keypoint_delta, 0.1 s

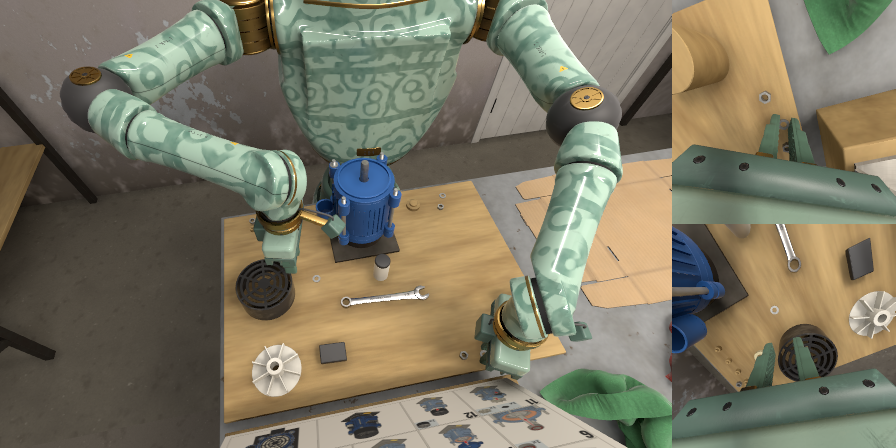R -90 558 327, 1 100 0, -7 0 -100, 27. L 252 639 180, 0 100 0, -32 0 -95, 14. Base. Camera 1483, -2 81 59, 100 2 0

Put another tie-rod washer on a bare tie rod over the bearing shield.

R500500499 L499488500504499513495499487 B500500500
